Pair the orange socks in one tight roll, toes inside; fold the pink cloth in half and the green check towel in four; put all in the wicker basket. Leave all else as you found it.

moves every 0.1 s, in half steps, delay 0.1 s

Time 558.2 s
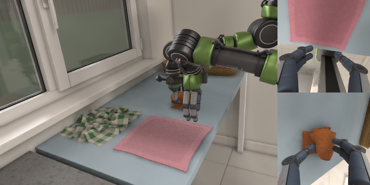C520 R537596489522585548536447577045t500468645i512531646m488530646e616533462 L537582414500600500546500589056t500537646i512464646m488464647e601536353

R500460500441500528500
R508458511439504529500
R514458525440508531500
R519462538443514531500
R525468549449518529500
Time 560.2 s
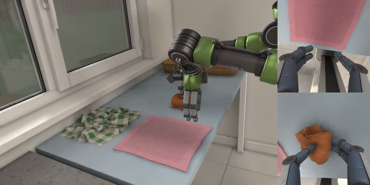C520 R546604500488598487565518574040t500470645i512528647m488528647e631536467 L537582414500600500546500589056t500537646i512464646m488464647e601536353

R502508499
R502504499502500499500
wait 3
R502502499
Rt500505500i500494499m500494499
R500502497
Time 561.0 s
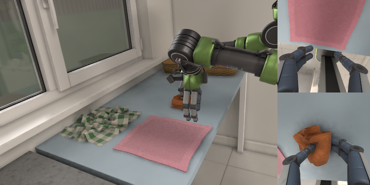C520 R546605500488598487565518574040t500470645i512528647m488528647e630536467 L537582414500600500546500589056t500537646i512464646m488464647e601536353

Rt500505500i500494500m500494500
R499504496t500499500i500495500m500495500
R499504496t500499500i500495500m500495500
Ri500495500m500495500
R499504496i500495500m500495500
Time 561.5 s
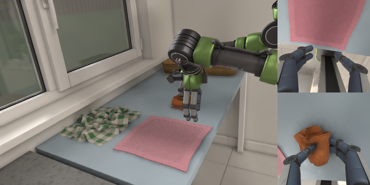C520 R546605500488598487565518574030t500472645i512519647m488519647e630536467 L537582414500600500546500589056t500537646i512464646m488464647e601536353

Ri500495500m500495500
R498504494i500495500m500495500
Ri500494500m500495500
R498504494i500494500m500494500
Ri500494499m500494499
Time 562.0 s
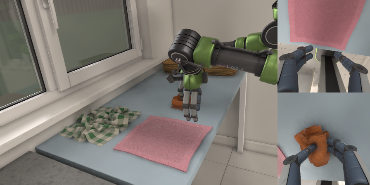C520 R545605499488598487565518574024t500472645i512513647m488514647e630536467 L537582414500600500546500589056t500537646i512464646m488464647e601536353

R498504494i500493499m500493499
R498504494i500493499m500494499
R498504494m500494499
Ri500493499m500494499
Ri500493499m500494499
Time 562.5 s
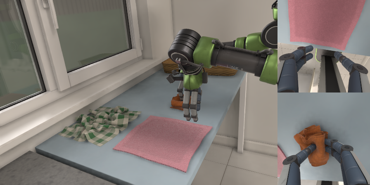C520 R545605499488598487565517574020t500471645i512508647m488508647e630536467 L537582414500600500546500589056t500537646i512464646m488464647e601536353

Rt500500501i500493499m500494499
R500502497m500493499
R499496496507500492500t500505499i500494497m500495498
R497488492515500486500t500515496i500487494m500489495
R495474486526500475500t500524492i500482490m500483491
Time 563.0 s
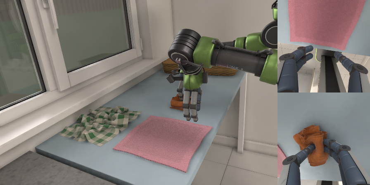C520 R544604498490599489566515574017t500470645i512504647m488504647e630536467 L537582414500600500546500589056t500537646i512464646m488464647e601536353

R493462485537500466500t500524491i500482490m500483490
R488454481545500460500i500483491m500484491
R483452475551498458500
R477460467554496456500t500520493
R472470461554494456500
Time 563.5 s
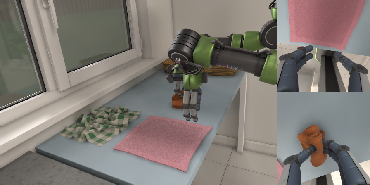C520 R542597495516597519564475573008t500476643i512501646m488501646e623535464 L537582414500600500546500589056t500537646i512464646m488464647e601536353

R466484453554492456500
R463498445553490457500
R463514445548490464500i500482490
R467524450538490471500m500483491
R478528464525494481500
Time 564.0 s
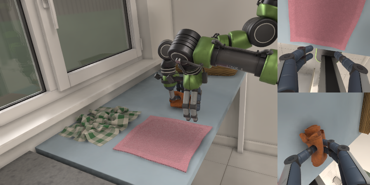C520 R535595486541573555544431558007t500478643i512501647m488502646e604529459 L537582414500600500546500589056t500537646i512464646m488464647e601536353

R487526477514496489500
R494516489
hold
hold
R503500500500500500500
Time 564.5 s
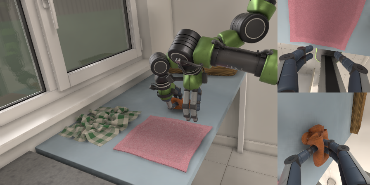C520 R533599482545564562538423552007t500478643i512501647m488502646e597526457 L537582414500600500546500589056t500537646i512464646m488464647e602536353

hold
hold
R502498499498500501500i500482490m500484491
R502498499495500504500t500511497i500494495m500495495
R502496499492500506500t500499501i500515500m500515500
R502494499489500508500t500491502i500524499m500522500
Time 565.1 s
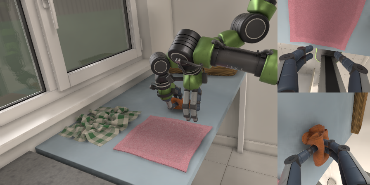C520 R532599482544566561539425554011t500478643i512506647m488507646e599526457 L537582414500600500546500589056t500537646i512464646m488464647e602536353

R502494499486500511500t500489502i500526499m500526500
R502492499483500513500t500490502i500520500m500521500
R500490497476500518500t500496501i500510500m500510500
R496484495470500523500t500499500i500502500m500502500
R498476494459500529500t500501500
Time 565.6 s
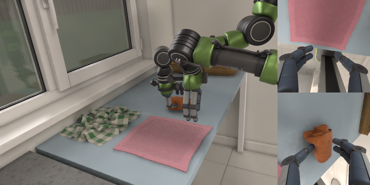C520 R532597481535579550547439564048t500467646i512531646m488532646e606530459 L537582414500600500546500589056t500537646i512464646m488464647e602536353

R499466496451498535500m500498500
R502456499446498538500m500499500
R504448502445498540500
R506436505450498536500
R508430507457496530500
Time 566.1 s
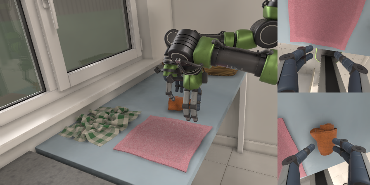C520 R531588480510598515557482580046t500468646i512531646m488531646e619534463 L537582414500600500546500589056t500537646i512464646m488464647e602536353

R505434506470496520500
R505448504481496512500
R501468502
hold
hold
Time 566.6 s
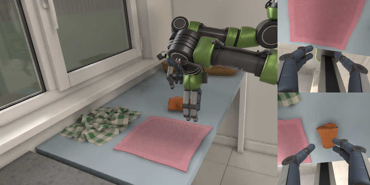C520 R531578480500600500556500583046t500468646i512531646m488531646e622535465 L537582414500600500546500589056t500537646i512464646m488464647e601536353

hold
hold
R502502503t500503499i500499500m500498500 L504502512500502500500t500495500i500505500m500505500
R501506512500504500500t500510498i500493499m500493499 L509506528500506500500
R501512522500508500500t500504499i500498500m500498500 L517512555500512500500t500495500i500505500m500505500
R500518530500512500500t500511497i500491498m500491498 L524516577500518500500t500496500i500505500m500505500
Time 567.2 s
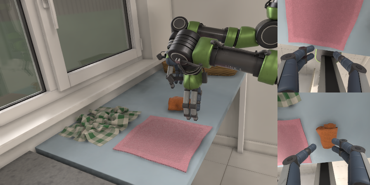C520 R531579482500600500557500582036t500474644i512527646m488527646e621535465 L538583418500600499549500587047t500532646i512468647m488468647e599536353

R500522536500514500500t500497501i500501501m500501501 L533518596500520500500t500493498i500505499m500505499
R500526540500516500500m500502501 L542520604501522502500t500498500i500502500m500503500
R502526542500516500500 L553518606503522500500t500493499i500505499m500505499
R505524539500516500500t500497501 L561516602503522500500t500501501i500500501m500500501
R505522539501514502500 L568514599502522499500m500499500
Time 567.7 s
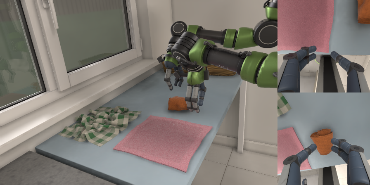C520 R531585491500600500566500575039t500472645i512527647m488527647e621534467 L547587440499600499562501578035t500526645i512474646m488474646e589537358

R505522536501514502500 L573514595502522499500
R504522535501514502500 L576512586502520499500t500502500i500499500m500499500
R506520531500512500500 L573510575502518499500
R504514525500510500500 L559506558502514499500
R503510518 L543504540503510500500
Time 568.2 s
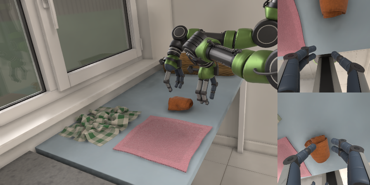C520 R532590498500600500573500568040t500471646i512528647m488528647e621534469 L562590459500600499573501568040t500529645i512472647m488472647e583537367

L525502519
R501500502501502502500 L512500506502502499500
hold
L502498499
hold
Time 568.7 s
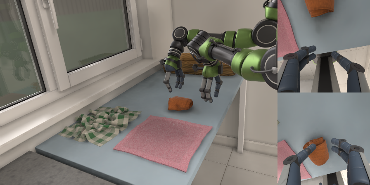C520 R532590499500600500575500567040t500471646i512528647m488528647e621534469 L565590461500600500574500567040t500529645i512472647m488472647e583537369

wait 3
L502498499
hold
hold
B500501505
B501505518
B501510536
B500515551
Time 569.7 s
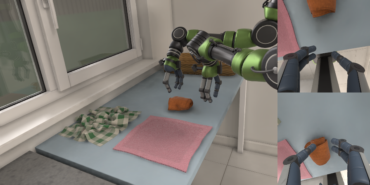C520 R528590495499600500572501569040t500471646i512528647m488528647e616534467 L563590459500600500572500569040t500529645i512472647m488472647e583537365

R497498492502500499500 B500518559
B501518559
B501516552
B500511538
B500505519
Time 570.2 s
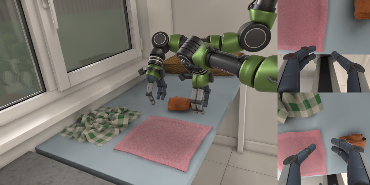C520 R507590466500600501558499582040t500471646i512528647m488528647e601534457 L548590436500600500558500582040t500529645i512472647m488472647e586537351

hold
R505500506
hold
hold
hold
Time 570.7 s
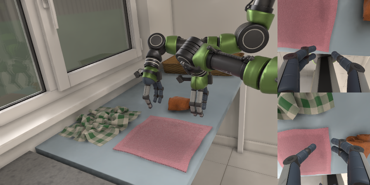C520 R505590462500600500555500583040t500471646i512528647m488528647e599534455 L547590434500600500555500583040t500529645i512472647m488472647e587537348

hold
hold
hold
R501528502 L503528500
R500556500500498500500 L503558500500498500500
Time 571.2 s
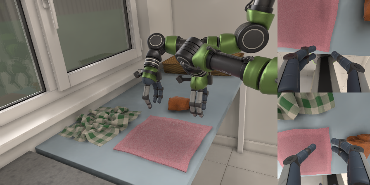C520 R505591462500600500555500583040t500471646i512528647m488528647e599534455 L547590433500600500555500583040t500529645i512472647m488472647e587537348

R500580500 L503580500
R498582501500498500500 L501582502
R501568502500498500500 L501566502
R503546500 L502546499
R502522499 L502524499
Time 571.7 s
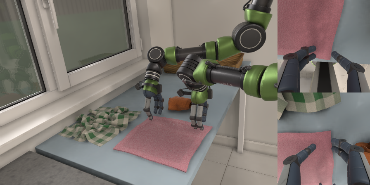C520 R505606462500600500554500584040t500471646i512528647m488528647e596533456 L547606434500600500554500584040t500529645i512472647m488472647e586537349

hold
hold
R503508500
hold
Rt500503501i500495500m500495500 L503510498502498499500t500496500i500503501m500503501
R502506499t500504501 Lt500495500i500504501
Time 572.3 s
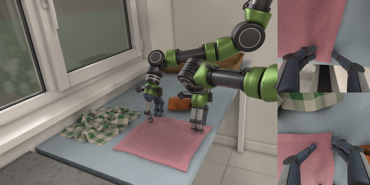C520 R504607462499600500554501584039t500472645i512528647m488528647e596533456 L547607434499600499554501584040t500529645i512472646m488472646e586537350

Rt500504500i500495500m500495500 L502510496m500504501
R502508499t500499500i500495500m500495500 L501510494t500495500i500505500
R502508499t500499500i500495500m500495500 Lt500495500i500505500m500504500
R502506499i500495500m500495500 L502510496t500495500i500505500m500504500
R500506497i500495500m500495500 L502508496t500495500
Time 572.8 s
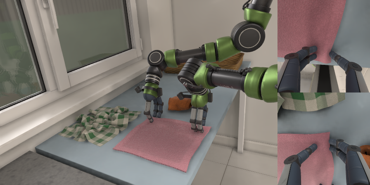C520 R504607461499600499554501584029t500474645i512520647m488520647e595533456 L546607433499600499553501584029t500521645i512475646m488475646e586537349

R500506497i500495500m500495500 L501508494t500495500i500504500
R499506496i500495500m500495500 Lt500495500i500504500m500503501
Ri500495500m500495500 L501508494t500495500i500504500m500503501
R499506496i500495500m500495500 Lt500495500m500503501
R499506496i500495500m500495500 L501508494t500495500i500499501m500503501
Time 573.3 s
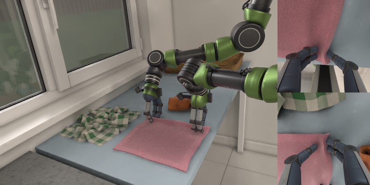C520 R504607461500600500554500584020t500476645i512513647m488513647e595533456 L546607432499600500553501584019t500514645i512479646m488478646e587537349

R501506494i500495500m500495500 Lt500495500m500504501
R501504494i500495500m500495500 L501508494t500495500
R501504494i500495500m500495500 L501508494t500495500m500499501
Ri500495500m500495500 Lt500495500
Ri500494500m500495500 Lt500495500
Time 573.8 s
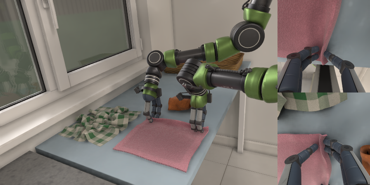C520 R503607460500600500554500584012t500477644i512506647m488506647e595533456 L545607432500600500554501584010t500507646i512480646m488480646e587537349

Rm500495500 Li500499501m500499501
Rt500502500i500497498m500497498 Lt500493496i500505499m500505499
R502504496t500510498i500492496m500492496 Lt500486492i500511497m500511497
R501502494t500517494i500488493m500488493 L501506494t500482489i500515495m500515495
R497496490t500517494i500488494m500488494 L496498488m500514496
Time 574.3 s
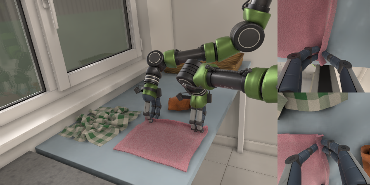C520 R503607460500600500554500584004t500479644i512499645m488501645e595533455 L545607432499600500553500584002t500501643i512483645m488482645e587537349

R491484482i500489494m500488494 L491486479
R479464463t500514495 L481468462t500487492
R469446446 L472450446
R459438430 L459442430
R452442421 L454444420
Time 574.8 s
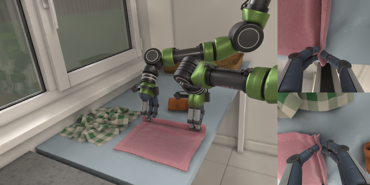C520 R499601453500600500554500584000t500482643i512498645m488499645e592532453 L541601425500600500554500584000t500500643i512484645m488484645e589538345

R445458411 L448460412
R441478407 L445480408
R441502407 L444504407
R444522410 L445522411
R452536421 L452536421
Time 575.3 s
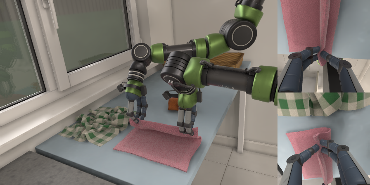C520 R487596434501600500554499584000t500482643i512498645m488499645e580527448 L529596406500600501554499584000t500500643i512484645m488484645e591538343

R461540436 L461540436
R476534458 L476536458
R486524475 L486526475
L496514488
R500504497
